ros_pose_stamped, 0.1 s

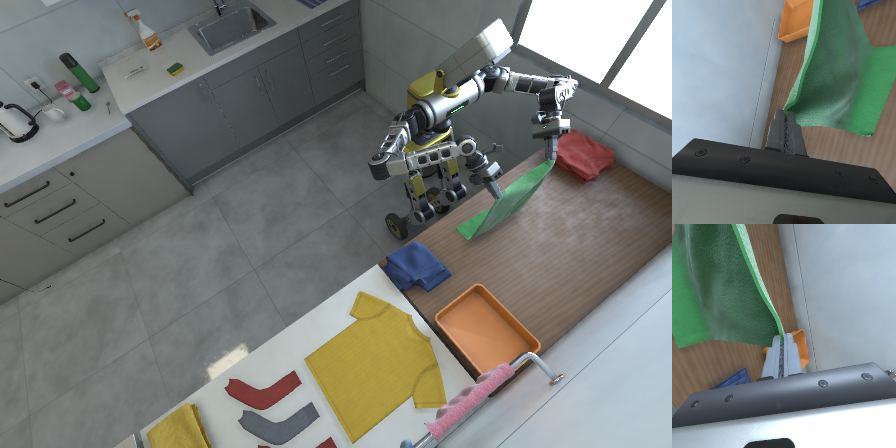R 524 -199 360, 73 16 -66, 67 2 75, 3. L 515 65 359, 69 -40 -60, -67 -2 -75, 3. Base. Camera 855 -903 1345, -49 16 -86, 52 84 -14
right_pose: {position: {x: 0.5239, y: -0.1991, z: 0.3596}, orientation: {x: 0.612, y: 0.675, z: 0.337, w: 0.237}}
right_gripper: {position: 0.0027}
left_pose: {position: {x: 0.5153, y: 0.0650, z: 0.3589}, orientation: {x: -0.579, y: 0.684, z: -0.418, w: 0.150}}
left_gripper: {position: 0.0028}
base: {forward: 0.0000, left: 0.0000, turn_left: 0.000}

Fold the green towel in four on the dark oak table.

right_pose: {position: {x: 0.5443, y: -0.1984, z: 0.3416}, orientation: {x: 0.612, y: 0.676, z: 0.335, w: 0.237}}
right_gripper: {position: 0.0041}
left_pose: {position: {x: 0.5366, y: 0.0659, z: 0.3419}, orientation: {x: -0.579, y: 0.683, z: -0.419, w: 0.149}}
left_gripper: {position: 0.0020}
